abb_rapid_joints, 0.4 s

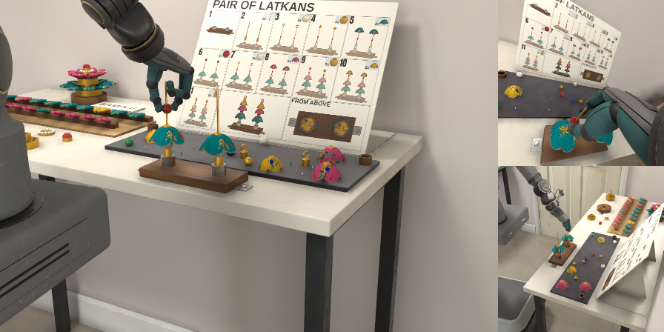R joints -23 5 -25 134 -67 11 111, 468 -24 119, 19 24 -95, 73 -68 -2, 6, tips 14 24 105, 13 50 105, 6 36 58. Torso joints 465. Camera -422 -512 344, 89 35 -31, 36 -93 0
MoveAbsJ [-23.4,4.5,-25.1,133.9,-66.6,10.8,110.9], vmax, fine, tool0;
g_MoveTo 6.1;
Set_thumb [13.5,24.5,104.6];
Set_index [13.3,49.8,105.3];
Set_middle [5.6,36.5,57.6];
Set_torso [464.7];

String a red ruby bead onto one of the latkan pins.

MoveAbsJ [-26.7,8.2,-28.4,134.8,-86.6,8.3,132.6], vmax, fine, tool0;
g_MoveTo 0.0;
Set_thumb [13.8,29.0,103.5];
Set_index [13.4,45.3,104.8];
Set_middle [5.5,36.4,57.4];
